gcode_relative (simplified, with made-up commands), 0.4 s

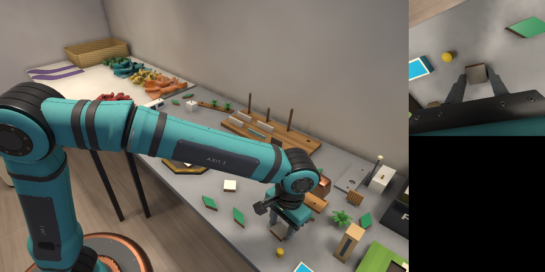R 697 -215 25, 0 0 -100, -24 97 0, 48. Base. Camera 387 -508 637, 25 77 -59, 94 -35 -5

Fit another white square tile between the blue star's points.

G91 G1 X-2.2 Y6.8 Z13.1 A0.1 B0.2 C-1.5 S36.6
